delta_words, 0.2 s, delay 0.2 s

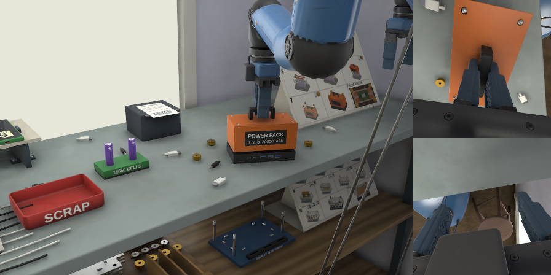R 541 228 1190, 0 100 0, 80 0 60, 94. L 132 303 965, 0 100 0, 15 0 -99, 13. Base. Camera 417, 0 36 93, 100 0 0

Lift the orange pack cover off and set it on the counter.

R right 0 L up 50 close 6 B500500500
